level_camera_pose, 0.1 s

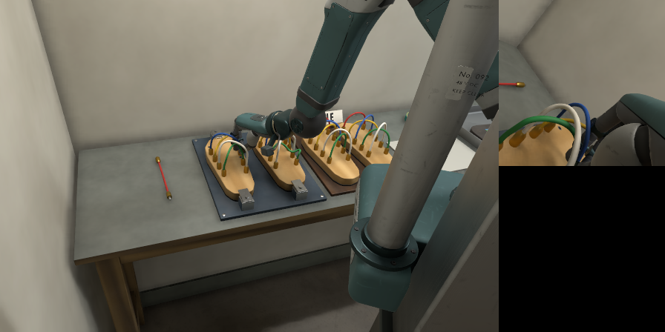R 8 546 777, -24 94 23, -66 -33 67, 0, tips 15 39 124, 21 53 124, 4 50 121. Base. Camera 612, 4 61 79, 100 -6 0
R502636444476594523434467567000t500500500i500500500m500500500 B500500500

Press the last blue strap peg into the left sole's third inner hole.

R502638444t501501499i500497499m501500501
